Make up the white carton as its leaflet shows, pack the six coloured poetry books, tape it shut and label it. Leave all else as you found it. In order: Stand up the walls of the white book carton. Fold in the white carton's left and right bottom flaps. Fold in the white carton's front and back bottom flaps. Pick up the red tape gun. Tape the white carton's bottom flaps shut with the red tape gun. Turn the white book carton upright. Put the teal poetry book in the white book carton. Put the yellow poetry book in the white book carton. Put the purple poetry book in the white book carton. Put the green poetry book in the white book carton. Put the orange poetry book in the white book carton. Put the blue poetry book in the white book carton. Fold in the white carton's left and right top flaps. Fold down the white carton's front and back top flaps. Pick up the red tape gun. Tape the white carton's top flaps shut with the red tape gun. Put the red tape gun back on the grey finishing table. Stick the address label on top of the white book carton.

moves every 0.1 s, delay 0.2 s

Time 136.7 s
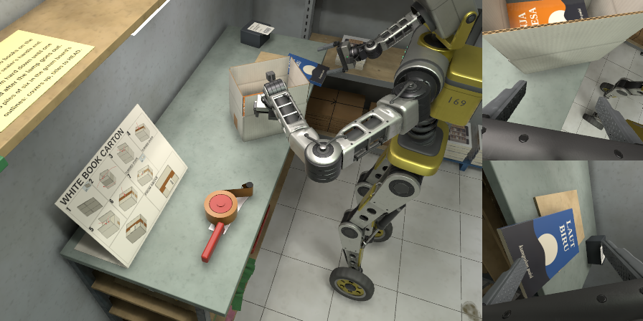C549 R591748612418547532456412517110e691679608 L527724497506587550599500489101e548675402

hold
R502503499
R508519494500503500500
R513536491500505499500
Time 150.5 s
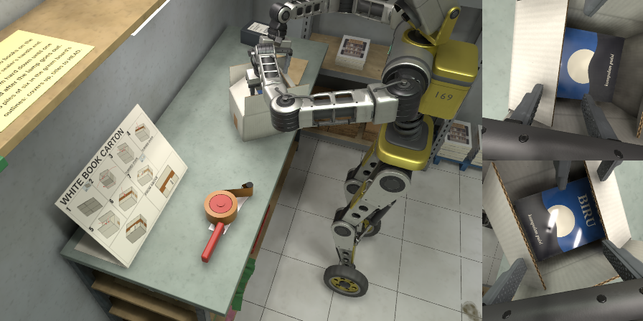C549 R526725555492596474403486478110e594675598 L518731531497597524597496525056e530676446

R495526495501498493500 L496514500
R498521497501498495500 L497508499
R500514498501499497500 L498491499500500500480
R500507498 L498468498
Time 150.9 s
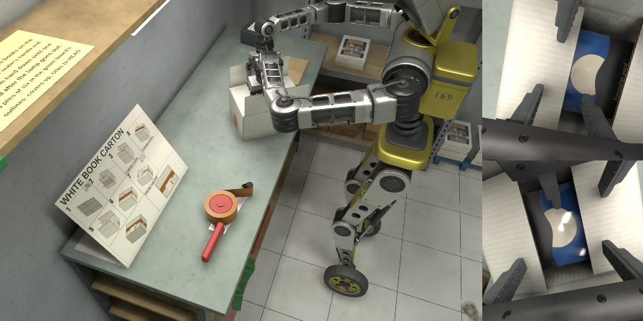C549 R522735553504597477404497471110e588678590 L518737532493597523596500530055e530678448

L498451497501500500477e496474494
L498446494503500501500
L502451486505500501485
L509459477507500501500
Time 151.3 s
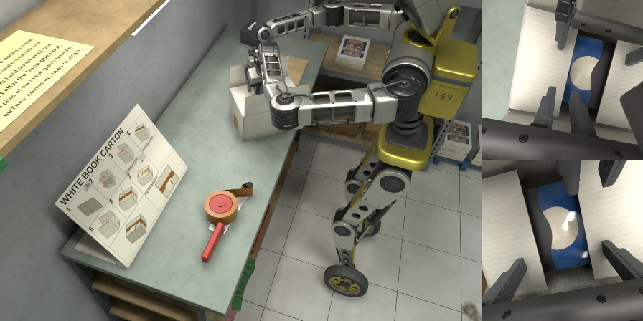C549 R522738553507597478405501470110e586679588 L517722531492597525596500530015e529669444

L517475470507500502500
L526494466507500502500
L526516472507500502500
L518536486507500502500
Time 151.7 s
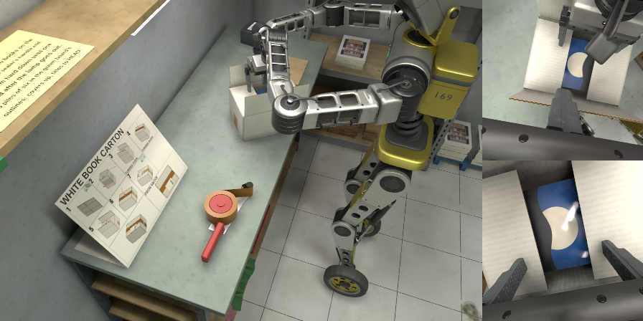C549 R522738553507597478405500470110e586679588 L521708522490594533595500530000e530666432

L508536505505500501500
L497517521
L491506530e491499529
L490508531e492500531
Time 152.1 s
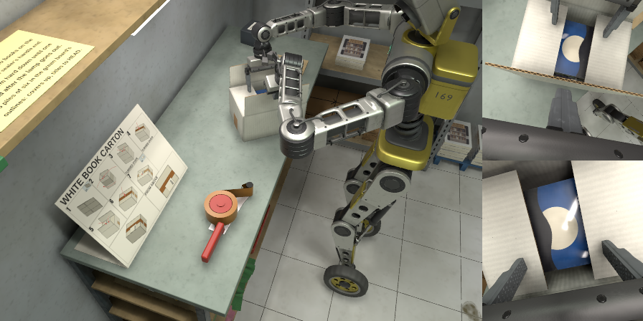C549 R522738553507597478404500471110e586679588 L530719515487590542595500530000e534674420

L490514529
L491521525
L494525520
L496527513
